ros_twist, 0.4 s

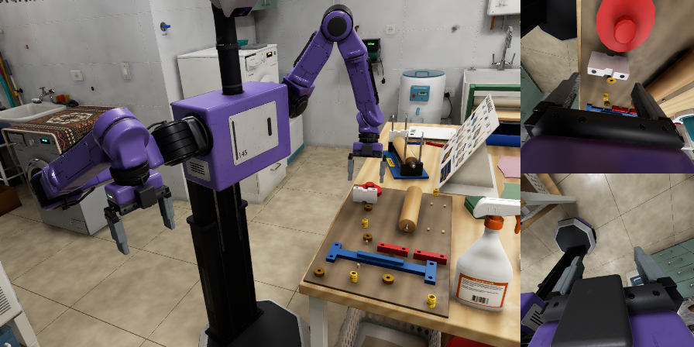R 259 -460 270, 0 0 -100, 0 -100 0, 94. L 329 315 95, 15 -38 -91, 93 37 0, 94. Base. Camera 864 -729 661, -64 64 -42, 73 68 -9

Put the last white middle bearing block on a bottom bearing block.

right_twist: {linear: {x: 0.000, y: 0.000, z: 0.000}, angular: {x: 0.00, y: 0.00, z: 0.00}}
right_gripper: {position: 0.094}
left_twist: {linear: {x: 0.001, y: 0.001, z: -0.036}, angular: {x: 0.00, y: 0.00, z: 0.00}}
left_gripper: {position: 0.094}
cmd_vel: {linear: {x: 0.000, y: 0.000}, angular: {z: 0.000}}
